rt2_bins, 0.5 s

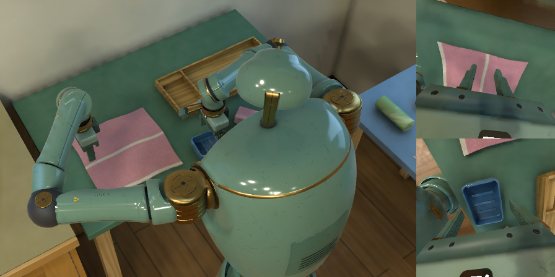R 345 1 910, 2 -2 -100, 100 -9 3, 102. L 475 343 929, 0 0 -100, 100 -3 0, 40. Base. Camera -469 564 2169, 51 -34 -79, -55 -84 1

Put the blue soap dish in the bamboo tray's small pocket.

0 125 128 112 128 128 128 19 128 128 128 128 128 128 161 128 128 128
